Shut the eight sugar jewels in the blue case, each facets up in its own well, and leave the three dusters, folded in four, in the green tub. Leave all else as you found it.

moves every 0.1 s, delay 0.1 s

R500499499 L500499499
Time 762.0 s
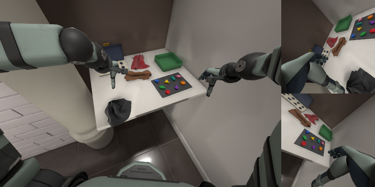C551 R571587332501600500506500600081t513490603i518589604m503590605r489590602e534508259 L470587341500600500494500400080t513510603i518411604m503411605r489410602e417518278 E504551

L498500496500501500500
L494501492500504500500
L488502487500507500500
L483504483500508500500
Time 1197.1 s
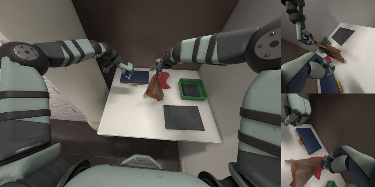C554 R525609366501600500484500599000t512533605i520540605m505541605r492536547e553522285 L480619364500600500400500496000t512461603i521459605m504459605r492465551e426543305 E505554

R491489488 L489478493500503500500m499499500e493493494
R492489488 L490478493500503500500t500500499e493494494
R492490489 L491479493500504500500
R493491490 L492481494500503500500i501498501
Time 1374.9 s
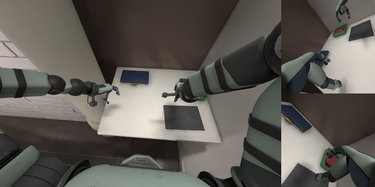C554 R548622336502600508526492596060t513503604i520576605m505575605r492534555e547514276 L460626332519598495435509424060t513497604i520424606m505425605r492466556e398533279 E505554

done
